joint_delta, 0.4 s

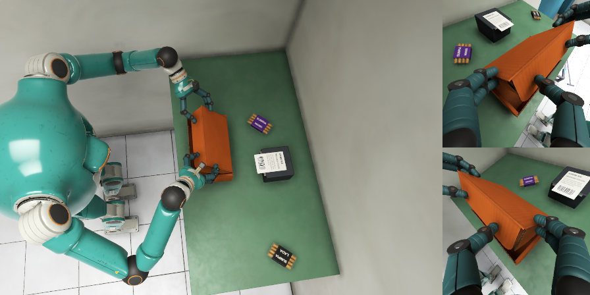R joints 46 37 -13 122 56 -79 103, 509 -78 972, 49 61 -62, 69 -71 -15, 60, tips 0 -39 145, 12 37 146, -12 40 147. L joints 45 36 -5 115 67 -83 85, 521 114 969, 40 -67 -63, -78 -61 14, 60, tips 0 39 146, 12 -37 147, -12 -38 147. Torso joints 452. Base. Camera 450 -438 2116, 10 33 -94, 99 -16 5

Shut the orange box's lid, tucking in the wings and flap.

R406484460579339596458484t500500501i500499500m500480498 L395479488587399610426484t500498499i500510499m500507499 B500500500
